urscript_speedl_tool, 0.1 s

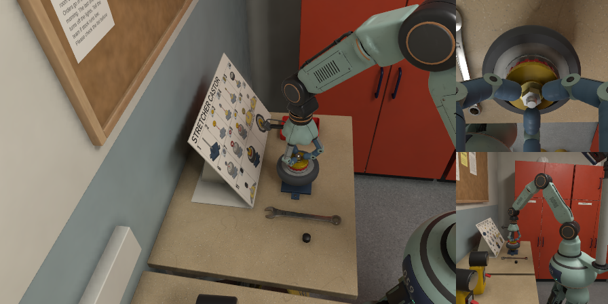R 120 775 715, -1 100 1, 68 0 73, 24, tips 0 -20 133, 17 10 132, -17 10 132. Base. Camera 886, -8 71 70, 99 11 0

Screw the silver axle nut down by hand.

speedl(in_tool([0.000, 0.000, 0.000, 0.01, -0.08, -2.01]), a=5)
rq_move(212)
set_thumb([0.000, 0.000, 0.000])
set_index([0.000, 0.000, 0.000])
set_middle([0.000, 0.000, 0.000])
set_base([0.000, 0.000, 0.00])
